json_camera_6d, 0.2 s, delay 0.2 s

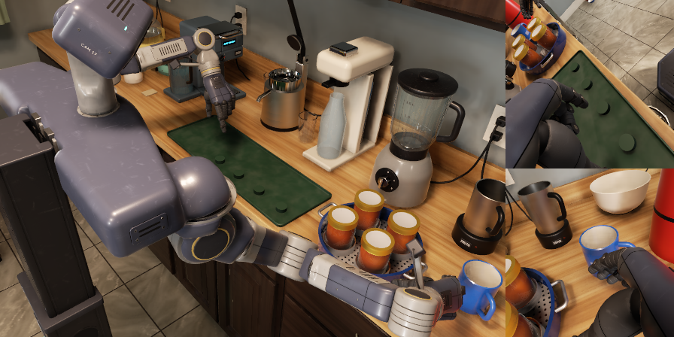R 353 237 920, -7 10 99, 100 -1 7, 93, tips 15 -7 124, 21 100 125, 4 101 126, -13 101 122, -28 99 105. L -111 -146 1352, -2 80 60, -50 -53 68, 60, tips 15 5 125, 15 -98 126, 6 -43 74, -10 -40 66, -22 -40 59. Base. Camera 841, 2 -80 -60
{"right": {"position": [0.353, 0.237, 0.920], "rotation": [-0.016, -0.995, 0.096, 0.997, -0.009, 0.073], "gripper": 0.093, "thumb": [0.015, -0.007, 0.124], "index": [0.021, 0.100, 0.125], "middle": [0.004, 0.101, 0.126], "ring": [-0.013, 0.101, 0.122], "little": [-0.028, 0.099, 0.105]}, "left": {"position": [-0.111, -0.146, 1.352], "rotation": [-0.866, 0.286, -0.410, -0.499, -0.531, 0.684], "gripper": 0.060, "thumb": [0.015, 0.005, 0.125], "index": [0.015, -0.098, 0.126], "middle": [0.006, -0.043, 0.074], "ring": [-0.010, -0.040, 0.066], "little": [-0.022, -0.040, 0.059]}, "base": [0.000, 0.000, 0.000]}

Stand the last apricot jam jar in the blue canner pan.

{"right": {"position": [0.359, 0.239, 0.913], "rotation": [-0.015, -0.995, 0.103, 0.998, -0.009, 0.060], "gripper": 0.093, "thumb": [0.015, -0.007, 0.124], "index": [0.021, 0.100, 0.125], "middle": [0.004, 0.101, 0.126], "ring": [-0.013, 0.101, 0.122], "little": [-0.028, 0.101, 0.105]}, "left": {"position": [-0.111, -0.146, 1.353], "rotation": [-0.866, 0.286, -0.410, -0.499, -0.531, 0.685], "gripper": 0.061, "thumb": [0.015, 0.005, 0.125], "index": [0.015, -0.099, 0.126], "middle": [0.006, -0.043, 0.074], "ring": [-0.010, -0.040, 0.066], "little": [-0.021, -0.040, 0.059]}, "base": [0.000, 0.000, 0.000]}
